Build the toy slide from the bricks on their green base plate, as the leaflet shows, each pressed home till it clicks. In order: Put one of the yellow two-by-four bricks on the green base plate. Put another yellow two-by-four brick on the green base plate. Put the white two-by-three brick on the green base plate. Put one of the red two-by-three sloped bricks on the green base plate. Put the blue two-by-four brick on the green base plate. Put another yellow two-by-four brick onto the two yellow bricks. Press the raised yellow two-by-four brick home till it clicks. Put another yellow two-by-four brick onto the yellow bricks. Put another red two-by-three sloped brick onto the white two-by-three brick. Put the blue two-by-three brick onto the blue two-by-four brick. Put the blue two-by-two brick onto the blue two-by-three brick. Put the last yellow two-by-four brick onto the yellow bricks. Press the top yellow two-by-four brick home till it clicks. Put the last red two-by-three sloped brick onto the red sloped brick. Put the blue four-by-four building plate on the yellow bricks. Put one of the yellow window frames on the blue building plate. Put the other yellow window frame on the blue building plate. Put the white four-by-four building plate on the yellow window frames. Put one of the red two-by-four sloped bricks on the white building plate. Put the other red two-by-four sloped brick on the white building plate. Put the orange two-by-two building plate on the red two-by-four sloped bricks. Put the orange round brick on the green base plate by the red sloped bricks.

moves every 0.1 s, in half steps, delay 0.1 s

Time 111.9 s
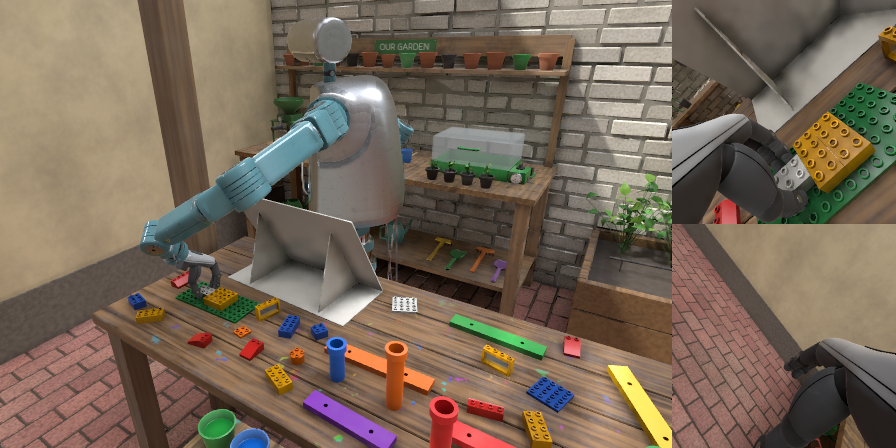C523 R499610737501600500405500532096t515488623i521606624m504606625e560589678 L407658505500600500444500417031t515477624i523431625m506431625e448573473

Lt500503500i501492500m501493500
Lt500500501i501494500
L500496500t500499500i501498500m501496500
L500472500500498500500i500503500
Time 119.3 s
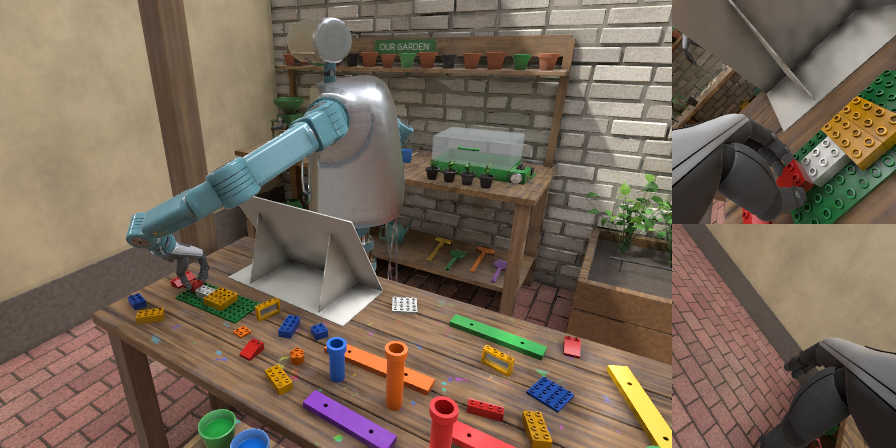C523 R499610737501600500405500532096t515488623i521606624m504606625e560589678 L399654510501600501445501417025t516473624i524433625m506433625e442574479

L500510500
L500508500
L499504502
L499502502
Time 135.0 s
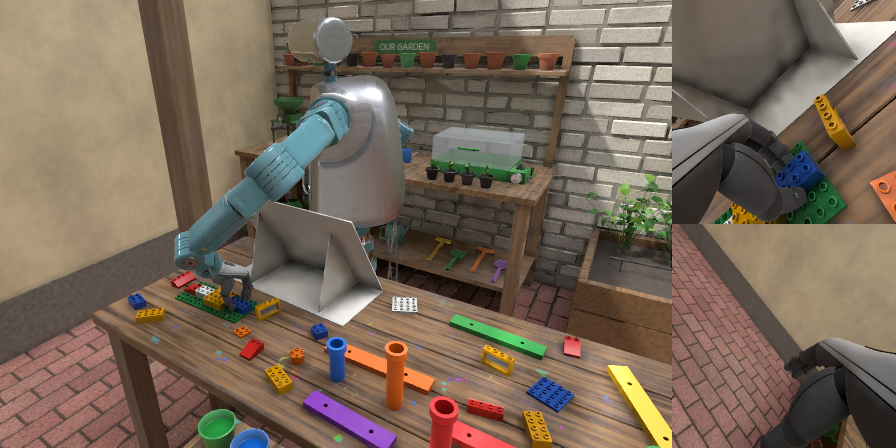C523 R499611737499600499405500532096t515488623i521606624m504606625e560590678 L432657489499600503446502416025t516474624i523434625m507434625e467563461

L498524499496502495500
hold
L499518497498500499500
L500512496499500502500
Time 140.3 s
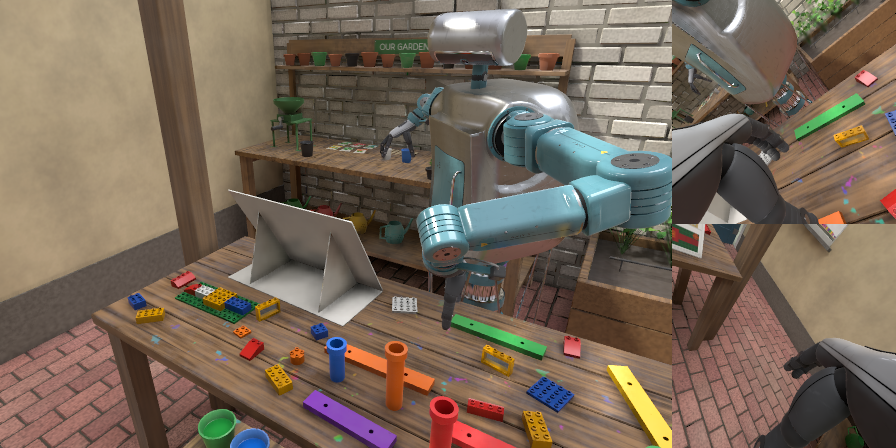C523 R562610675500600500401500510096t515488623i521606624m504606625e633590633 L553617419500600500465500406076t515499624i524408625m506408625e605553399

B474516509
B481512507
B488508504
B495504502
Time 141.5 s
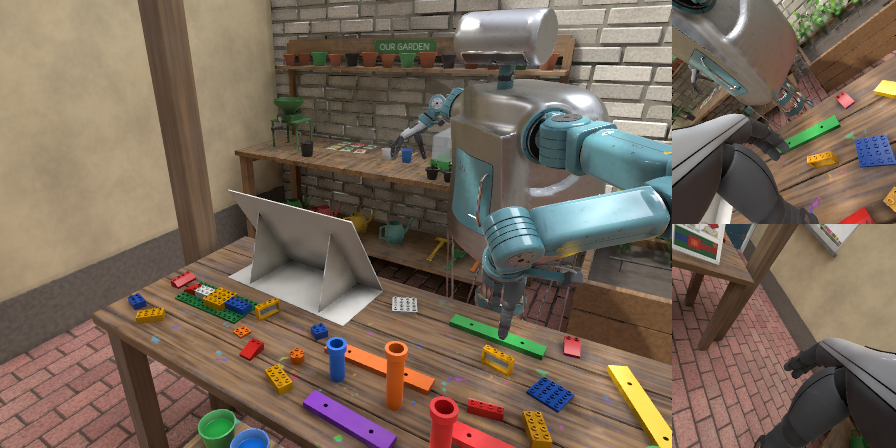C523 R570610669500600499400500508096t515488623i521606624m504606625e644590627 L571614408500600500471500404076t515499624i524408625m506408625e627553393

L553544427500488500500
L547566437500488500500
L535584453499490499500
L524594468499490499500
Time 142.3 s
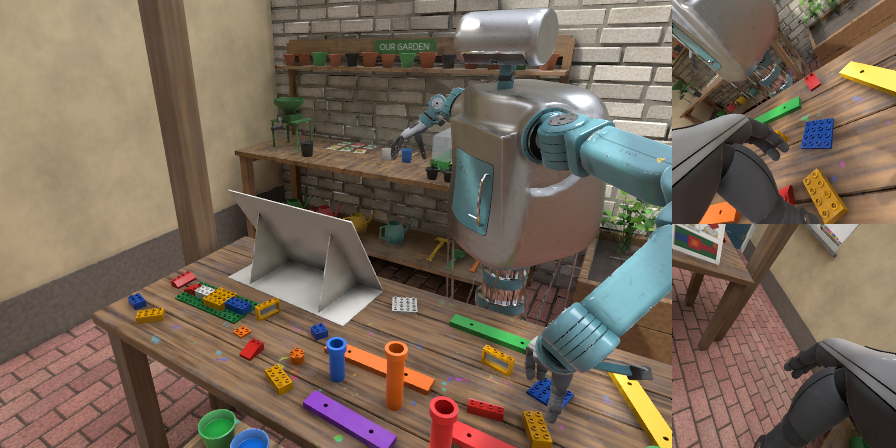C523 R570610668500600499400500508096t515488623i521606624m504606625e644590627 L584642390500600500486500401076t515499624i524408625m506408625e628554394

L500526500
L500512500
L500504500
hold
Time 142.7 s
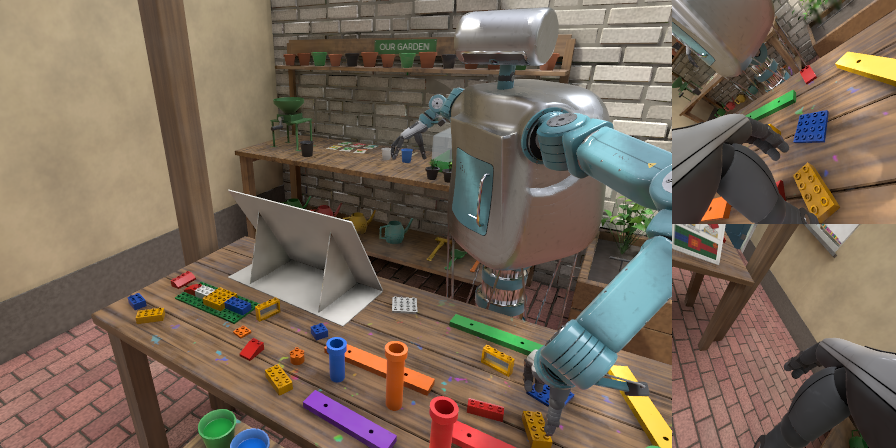C523 R570610668500600500400500508096t515488623i521606624m504606625e644590627 L584647390500600500486500401076t515499624i524408625m506408625e625556393

hold
hold
L500516500500498500500
L500534500
L500544500
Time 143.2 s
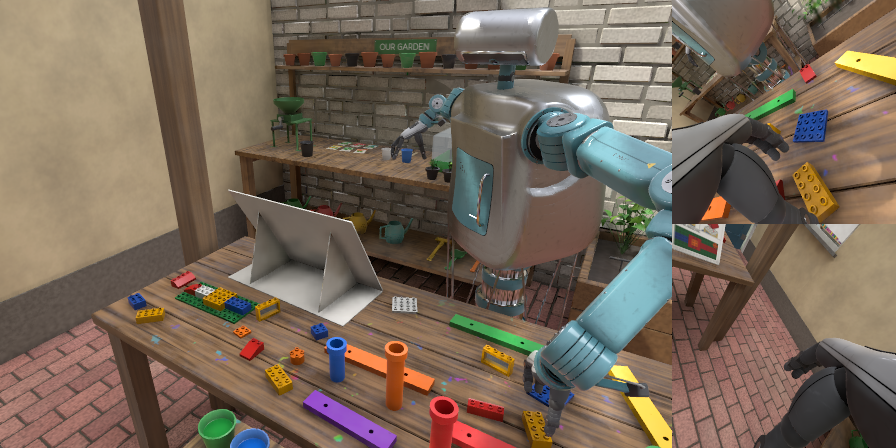C523 R570610669500600499400500508096t515488623i521606624m504606625e644590627 L584648390500600500487500401076t515499624i524408625m506408625e624556393

L499542499499500499500
L500534500
L500524500
L500512500
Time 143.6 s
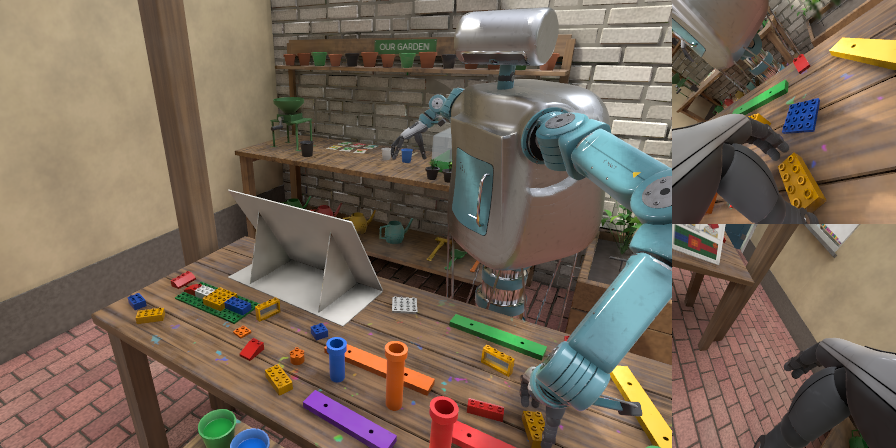C523 R570610668500600499400500508096t515488623i521606624m504606625e644590627 L584657390500600500487500401076t515499624i524408625m506408625e619560393

L500504500
hold
Lt500494500i500506500m500505500
hold
Lt500494500i500505500m500505500
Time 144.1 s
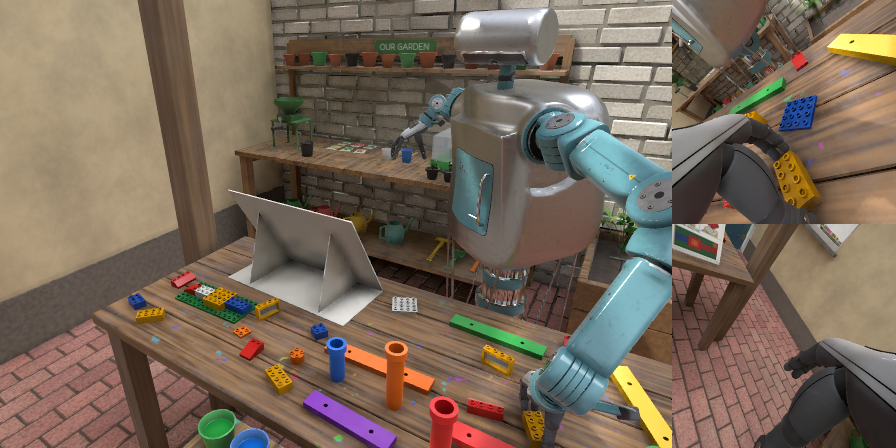C523 R570610669500600500400500508096t515488623i521606624m504606625e644590627 L584658390500600499487500401074t515498624i524409625m506409625e618561393

Lt500495500i500505500m500505500
Lt500495500i500505500m500505500
Lt500495500i500505500m500505500
Lt500493500m500503500
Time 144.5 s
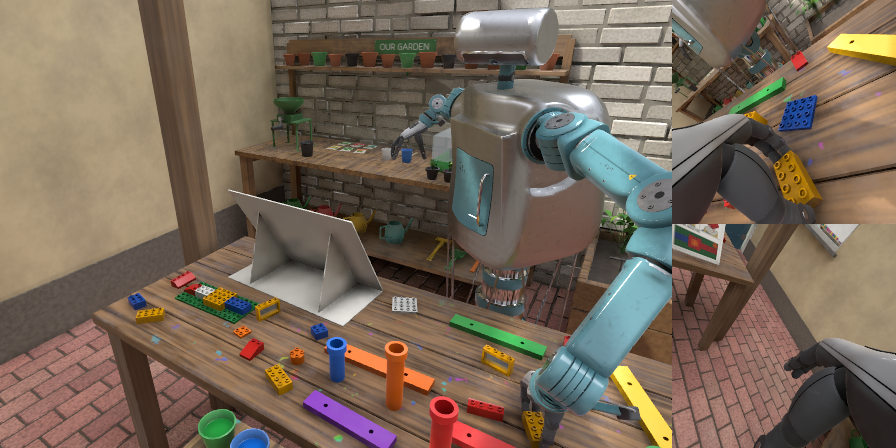C523 R570610668500600500400500508096t515488623i521606624m504606625e644590627 L584658390500600499487500401061t515492624i524416625m506416625e618561393

Lt501477498i499510500m500509499
Lt503463492i498517498m500516496
Lt504459490i498521497m500519495
L499486501500496500500t504459489i498523496m499521495
L499458501500492500500
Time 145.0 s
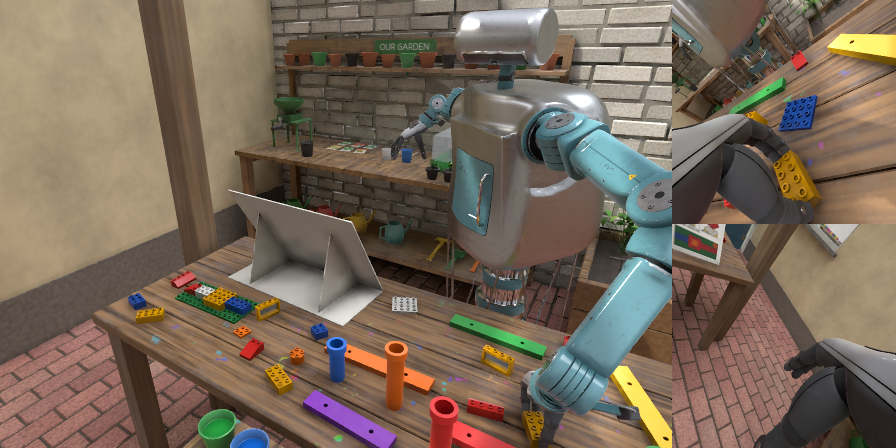C523 R570610668500600500400500508096t515488623i521606624m504606625e644590627 L584658390500600499487500401057t515489624i524417625m507416625e618561393

L492432503500486500500
L482414508500476500500
L464410516500470500500
L447414525501468501500
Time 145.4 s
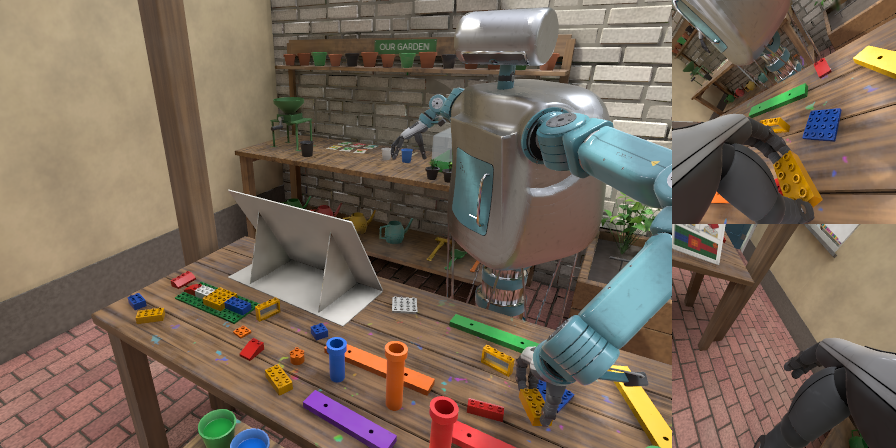C523 R570610668500600500400500508096t515488623i521606624m504606625e644590627 L581643391500600499501499400057t515489625i524417625m506417625e626555393

L431428534503468500500
L420444538501468499500
L411458541500468500500
L406470544501466501500
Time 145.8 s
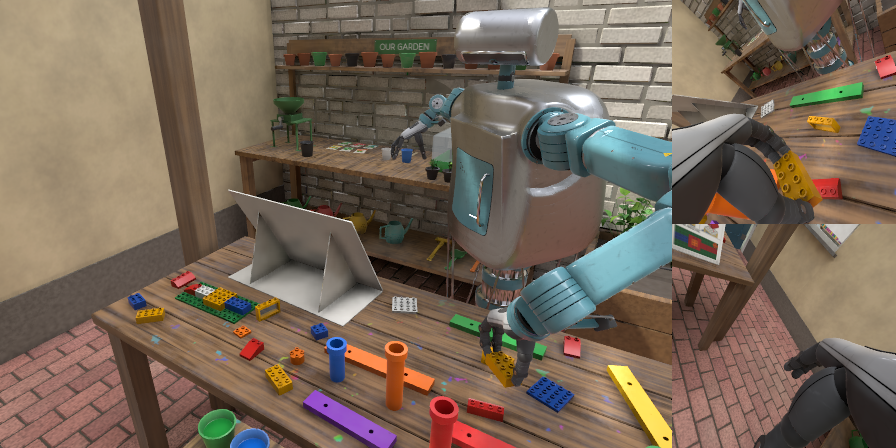C523 R570610668500600500400500508096t515488623i521606624m504606625e644590627 L566629398501600499523499403057t515489625i524417625m506417625e629553394

L406478547501466501500
L404484548500468500500
L406482550500468500500
L407480551501468501500
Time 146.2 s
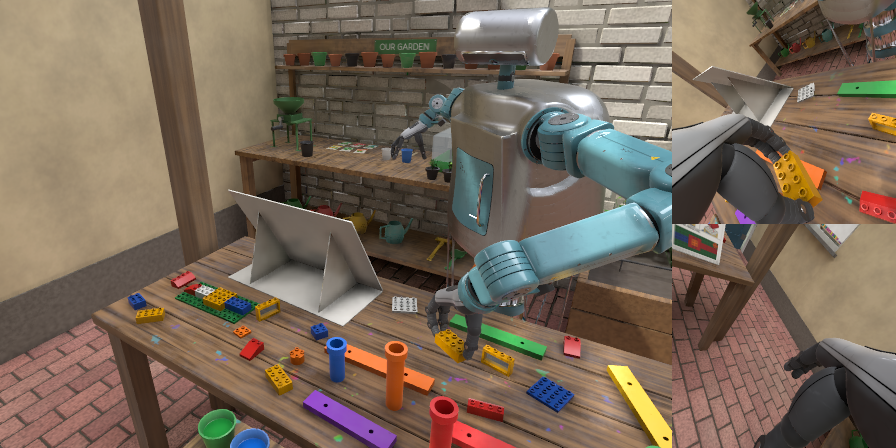C523 R570610668500600500400500508096t515488623i521606624m504606625e644590627 L546625408501600500546499411057t515489625i524417625m506417625e622555393

L409476549501468501500e448500498
L407476548501468501500
L406484544499468501500
L406506541500470500500
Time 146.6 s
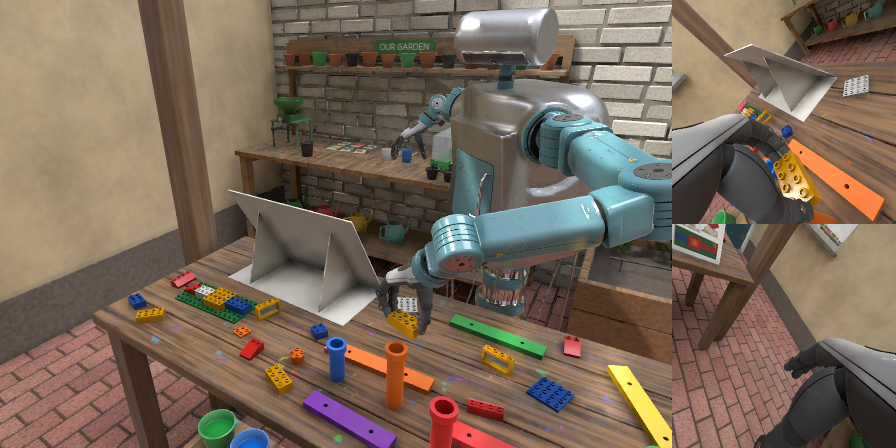C523 R570610669500600500400500508096t515488623i521606624m504606625e644590627 L527620418501600500565500424057t515489625i524417625m506417625e610555393

L404520540500470500500
L404526540500468500500
L404522543499468501500
L403514544500468503500e417500532
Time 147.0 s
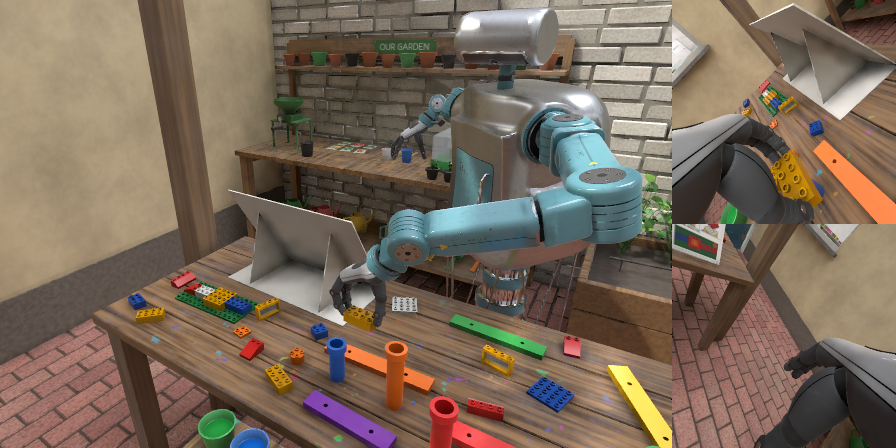C523 R570610668500600500400500508096t515488623i521606624m504606625e644590627 L506623426501600500580499440057t515489625i524417625m506417625e594558396

L406508544500468503500
L407506542499468501500
L421518536500470500500
L442536525500474500500
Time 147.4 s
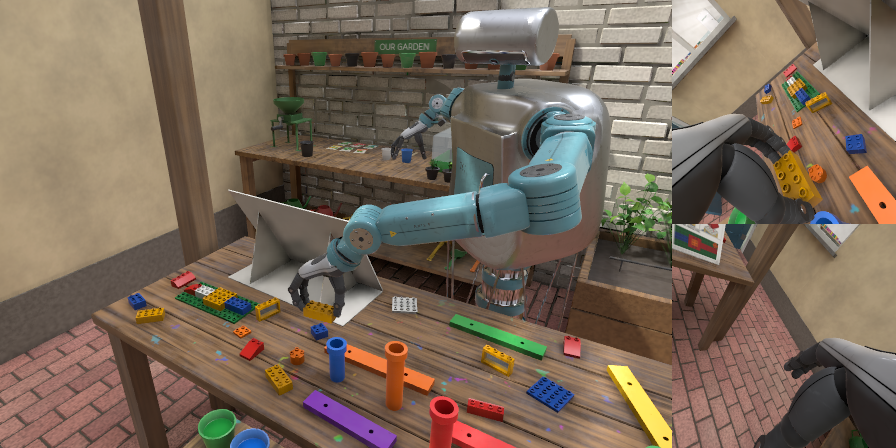C523 R570610669500600500400500508096t515488623i521606624m504606625e644590627 L487625436500600500591500460057t515489625i524417625m506417625e576558403

L469540513500482500500
L489524503t502459489m500521495
L499506499499498501500
L501500499
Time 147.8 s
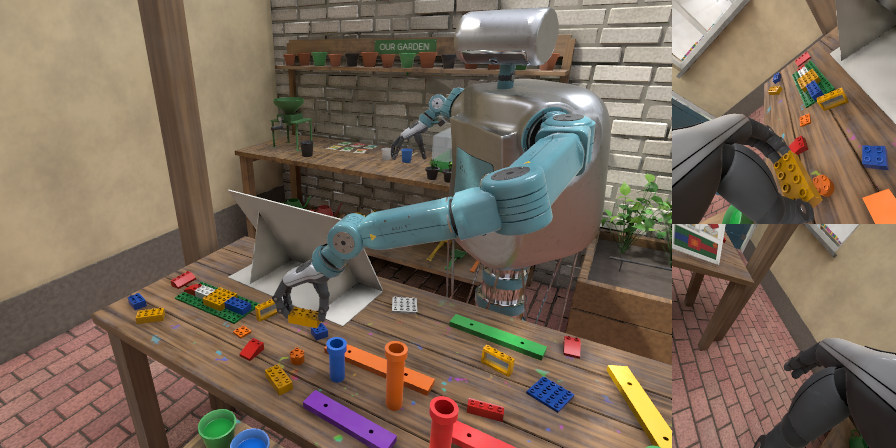C523 R570610668500600500400500508096t515488623i521606624m504606625e644590627 L481631438500600501595500469057t515489625i524417625m506417625e568560409

hold
B501499499
L500500500 B507496494
B519491485
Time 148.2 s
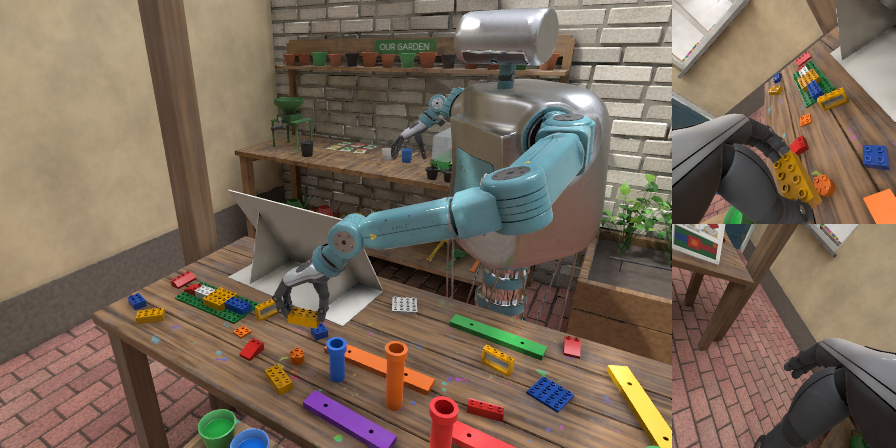C523 R570610669500600500400500508096t515488623i521606624m504606625e644590627 L480631439500600500595500469057t514489624i524417625m507417625e568560409

B532485474
B542479465
B549474459
Lt505459489 B552472456
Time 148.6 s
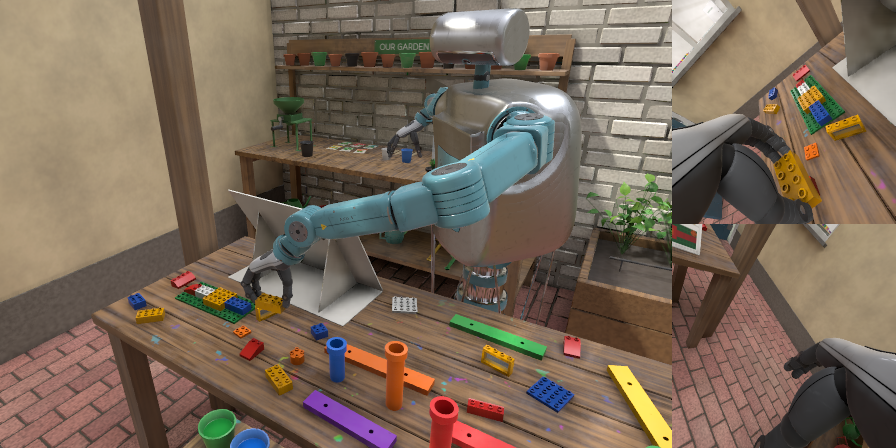C523 R566610677499600500401499516096t515488623i521606624m504606625e638590629 L457631456500600500592500461057t514489624i524417625m507417625e547560417

B552472456
B548475459
B541479466
B530484474
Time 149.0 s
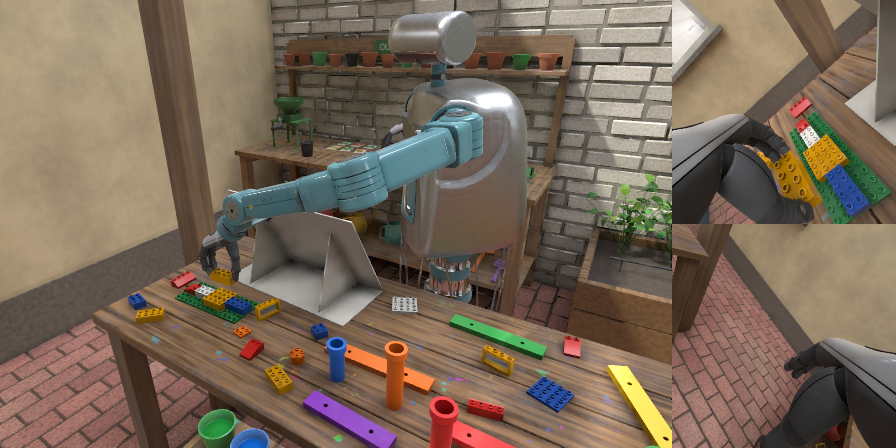C523 R562611691500600500404500529096t515488623i521606624m504606625e627590634 L425631486500600500586500450057t515489625i524417625m507417625e508560436

B518491484
hold
hold
hold
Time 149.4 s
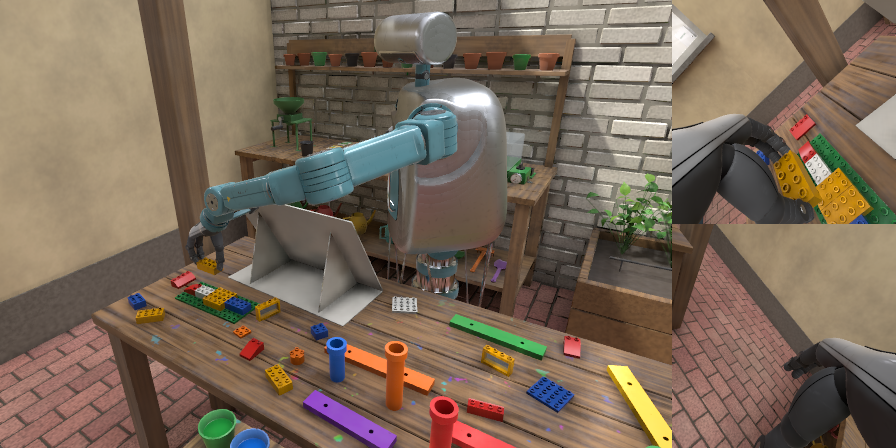C523 R561610696500600499406500533096t515488623i521606624m504606625e622590637 L416631496500600500584500446057t515489625i524417625m507417625e493560445

hold
hold
hold
hold
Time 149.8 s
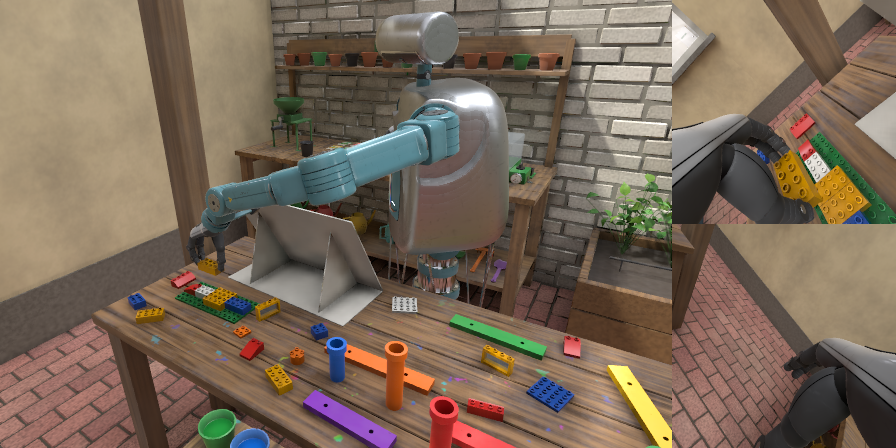C523 R562610695500600500406500533096t515488623i521606624m504606625e623590637 L417631495500600500584500446057t515489625i524417625m507417625e494560445

L500522496
L501546494
L501562494
L499564497
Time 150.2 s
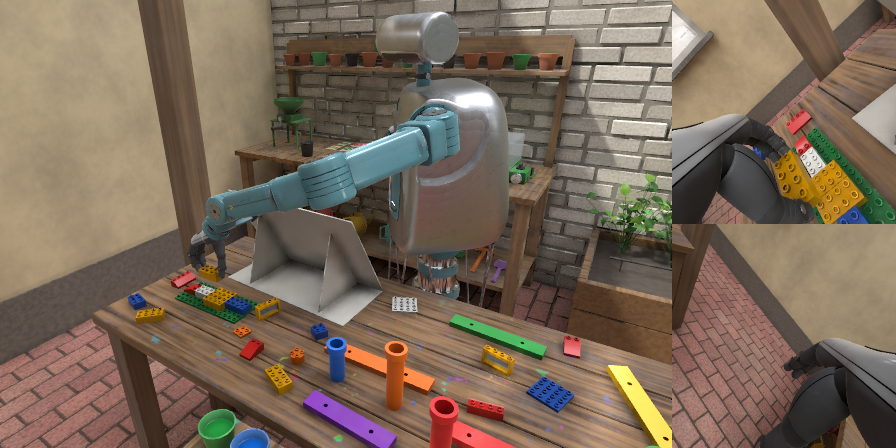C523 R562610695500600500406500533096t515488623i521606624m504606625e623590637 L417637494500600500584500446057t515489625i524417625m507417625e494563445

L500556500
L500542500
L500524500
L500512500
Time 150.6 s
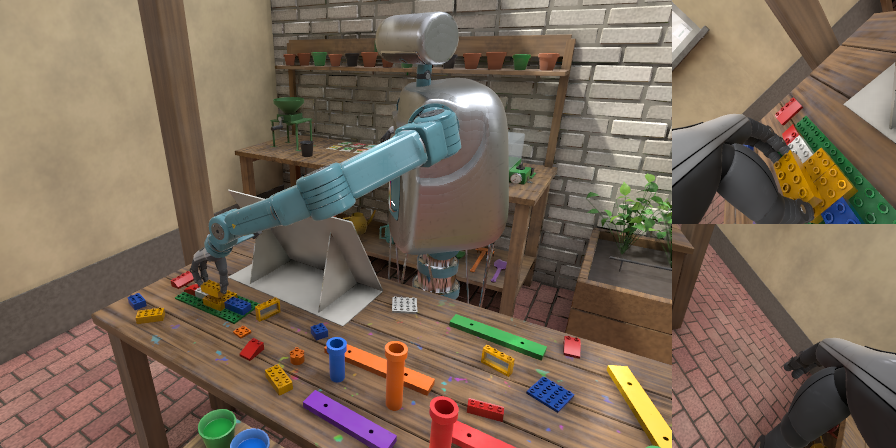C523 R562610695500600500406500533096t515488623i521606624m504606625e623590637 L417648494500600500584500446057t515489625i524417625m507417625e493569448

L500504500
hold
L500500500
hold
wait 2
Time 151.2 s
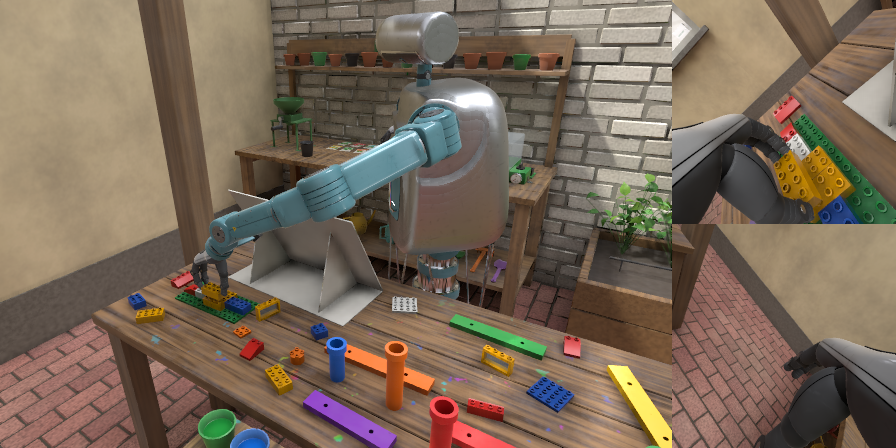C523 R562610695500600500406500533096t515488623i521606624m504606625e623590637 L417649494500600500584500446057t515489625i524417625m507417625e493570449

L501502498500498500500
L499504497501498498500
L499506497
L500508500
L500510500
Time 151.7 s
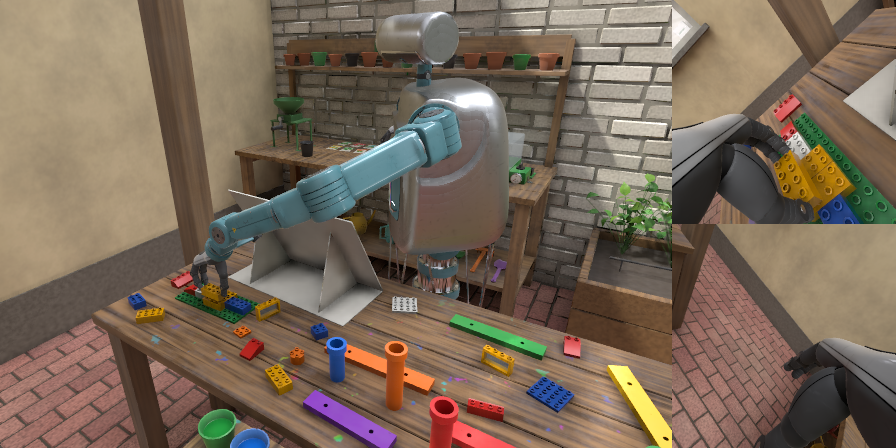C523 R562610695500600500406500533096t515488623i521606624m504606625e623590637 L417649494501600501585500447057t515489625i524417625m507417625e493570449

L500510500
L498506499
hold
L499502502
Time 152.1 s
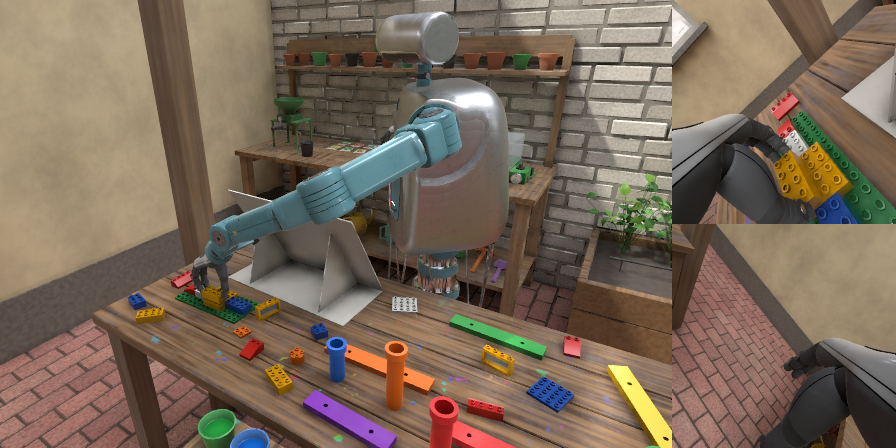C523 R562610695499600500406500533096t515488623i521606624m504606625e623590637 L417651494501600501585500447057t515489625i524417625m507417625e493572450

L501502503
L502502501
L503504499
L501504498
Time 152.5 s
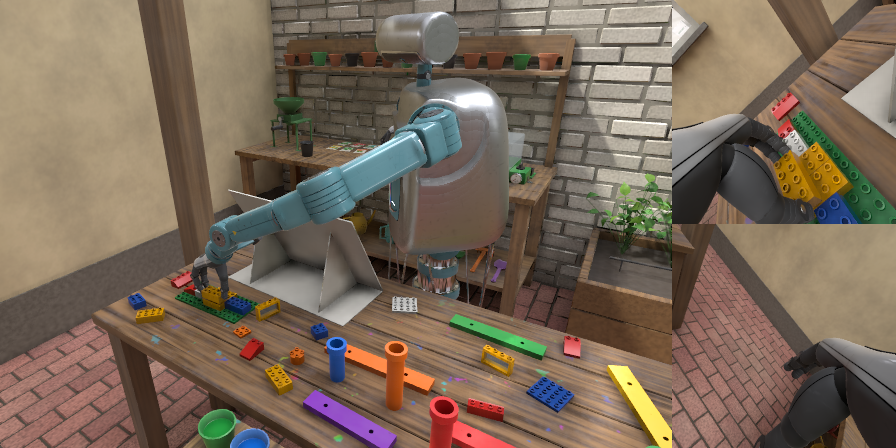C523 R562610695500600500406500533096t515488623i521606624m504606625e623590637 L417651494501600501585500447057t515489625i524417625m507417625e493572450

L500506500
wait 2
L500504500
L501500498t503468493i499517498m499516497
Lt501489499i500506500m500506499
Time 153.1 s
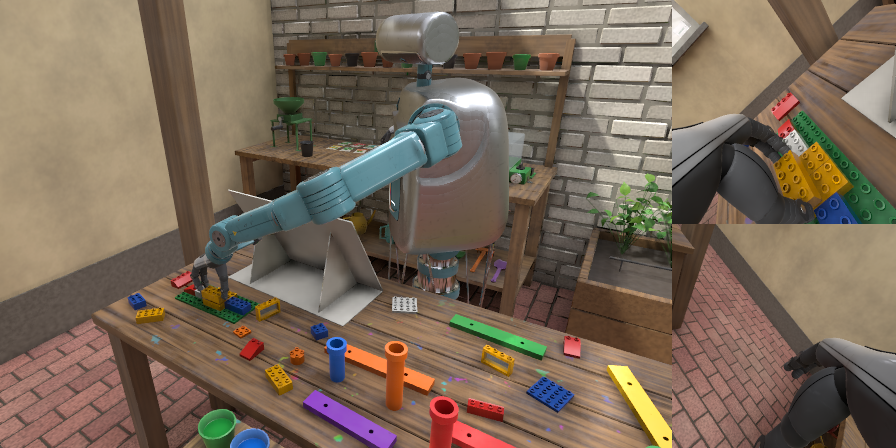C523 R562610695499600500406500533096t515488623i521606624m504606625e623590637 L417651494501600501585500447057t515489625i524417625m507417625e493572450

Lt500501500i500499500m500499500
L500500500t500501500
Lt500501500i500498500m500498500
Lt500501500i500498500m500498500
Lt500505500i500494500m500494500
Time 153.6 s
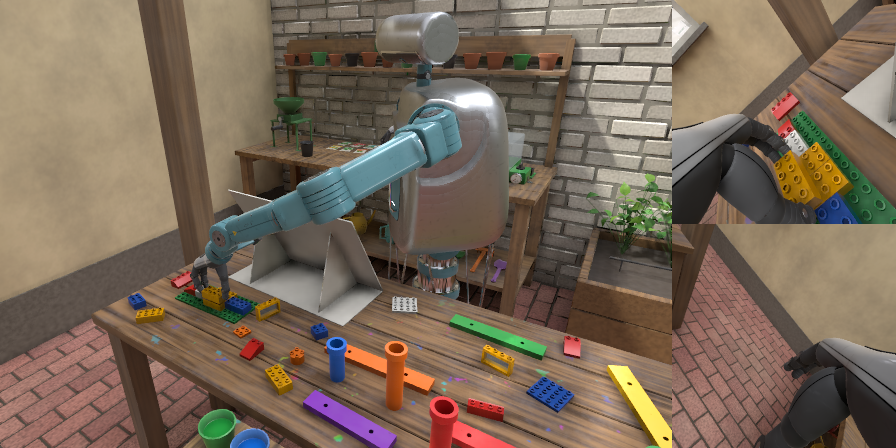C523 R562610695500600500406500533096t515488623i521606624m504606625e623590637 L417651494501600501585500447063t515492624i524415625m507414625e493572450

Lt500507500i500494500m500494500
Lt500504500i499497500m500497500
Lt500500499i499501500m500501500
Lt500498500
hold
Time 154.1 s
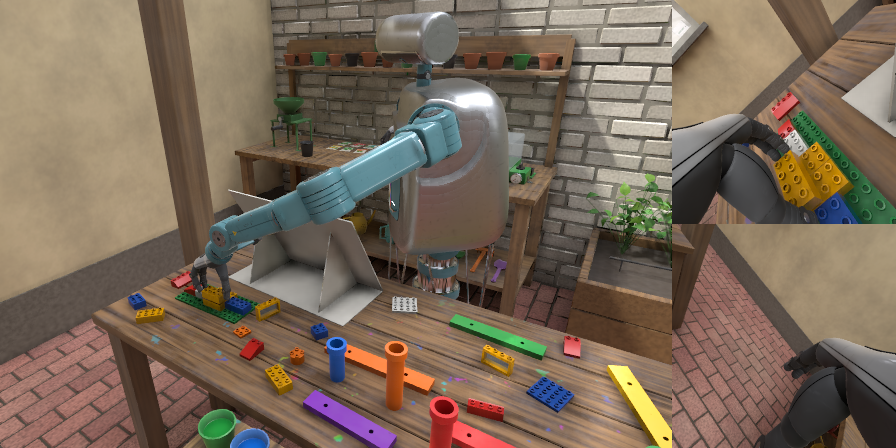C523 R562610695500600500406500533096t515488623i521606624m504606625e623590637 L417651494501600501585500447071t515496624i524410625m507410625e493572450

L500498500
L500490500
L500480500e498480495
L500478500
L497482501
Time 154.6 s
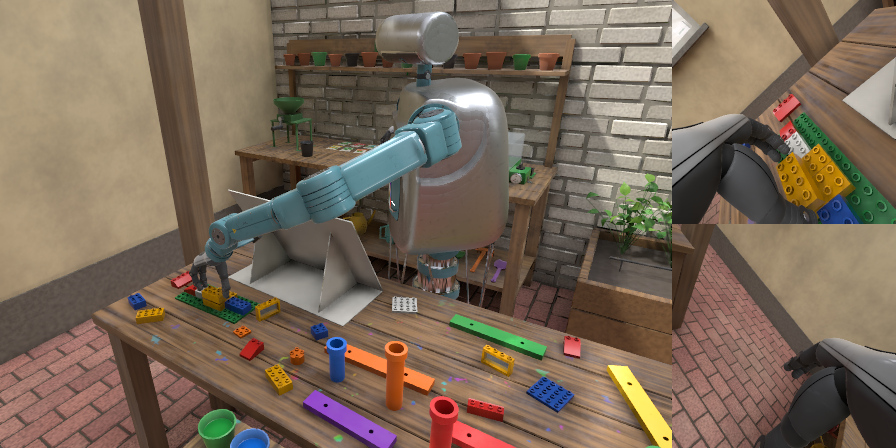C523 R562610695500600500406500533096t515488623i521606624m504606625e623590637 L417649494501600501585500447070t515496624i523411625m507411625e493570449

L484490510
L466496521
L458500528499500502500
L459502526
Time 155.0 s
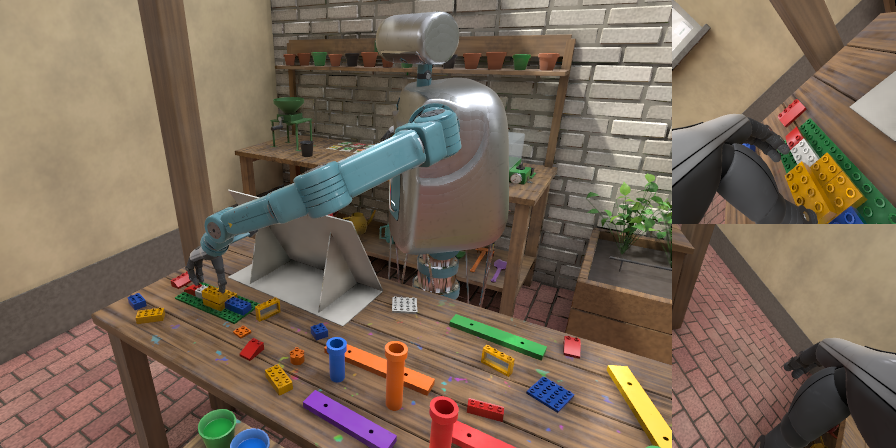C523 R562610695499600500406500533096t515488623i521606624m504606625e623590637 L413646496501600501585500447070t515496624i523411625m507411625e491569452

L476506516
L490512506
L500516500
L501516498
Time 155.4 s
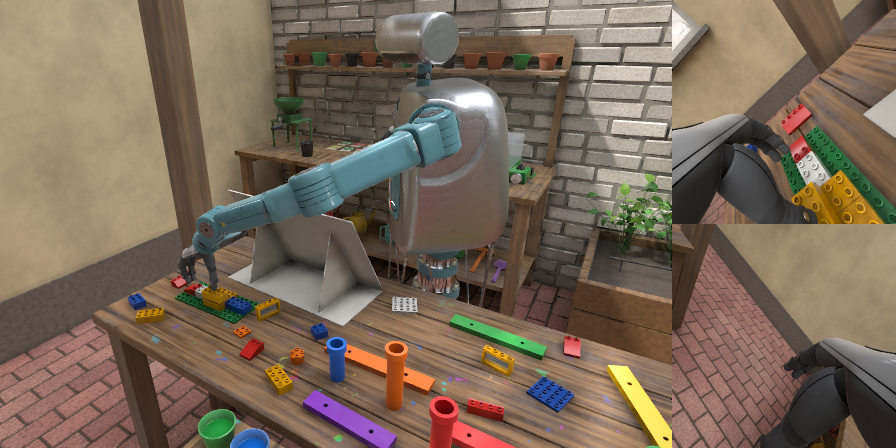C523 R562610695500600500406500533096t515488623i521606624m504606625e623590637 L408648499500600500585500447070t515496624i523411625m507411625e488572459

L501516498
L501522498
L502530496t500499500
L504538497
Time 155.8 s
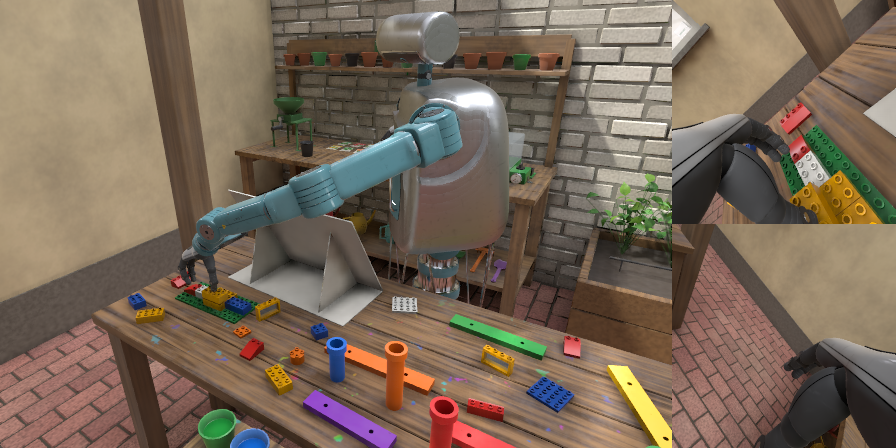C523 R562610695499600500406500533096t515488623i521606624m504606625e623590637 L407649500500600500585500447071t515497624i523411625m507411625e488573461

L506536497499500502500t500496500
hold
L507532495t500495501
Lt500495501
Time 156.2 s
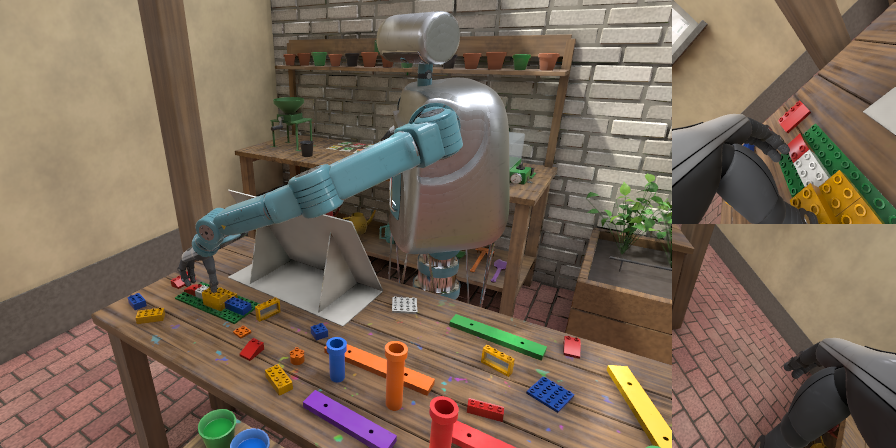C523 R562611695499600500406500533096t515488623i521606624m504606625e623590637 L407650500501600499585498448072t515497624i523411625m507411625e487574462

hold
Lt500494501
R496498498501500498500
Lt500493501
hold
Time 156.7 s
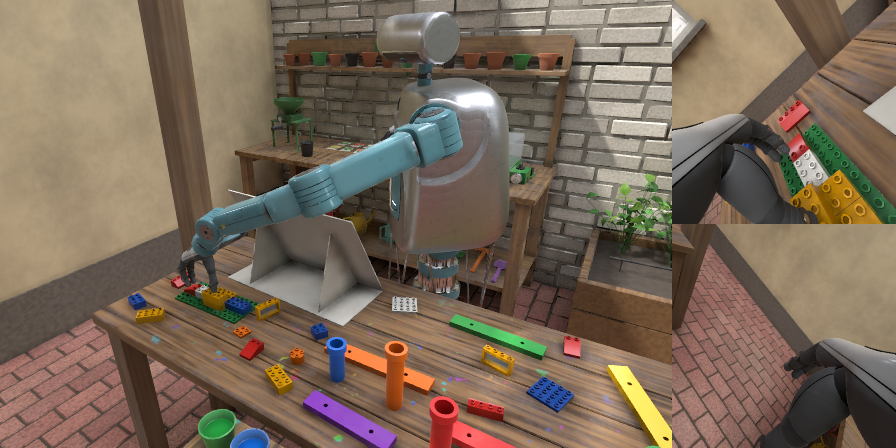C523 R562611695500600500406500533096t515488623i521606624m504606625e623590637 L407650500502600499585498448072t515497624i523411625m507411625e487574462

L506530497t500493501
L505524496t500492501
L505520496
L505514496t501492501
R498498499 L504510497
